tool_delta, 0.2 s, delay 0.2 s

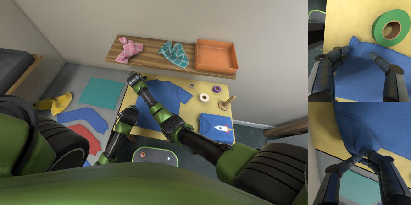R -144 748 532, -7 98 20, 25 21 -95, 0, tips 0 -7 142, 12 7 144, -12 7 144. L -131 771 267, 0 100 0, -9 0 100, 45, tips 0 31 146, 12 -30 147, -12 -30 147. Base. Camera 801, 0 89 46, 100 0 0

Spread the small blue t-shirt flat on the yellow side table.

R500500500t500515492i500489495m500489495 L501502507500500498499t500499500i500500500m500500500 B500500500
